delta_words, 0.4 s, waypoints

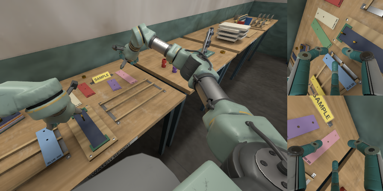R -112 349 695, -43 78 46, 37 -32 87, 72, tips 0 -44 147, 38 22 147, -38 22 147. L -305 366 302, -41 79 46, 91 28 32, 40, tips 0 28 147, 24 -14 146, -24 -14 146. Base. Camera 465, 0 67 74, 100 0 0

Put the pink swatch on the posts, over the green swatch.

R down 10 away 1 tipaway 0 open 1t500499500i500500500m500500500 L left 12 down 3 away 10 cw 1 open 15t500510500i509495501m490495501 B500500500
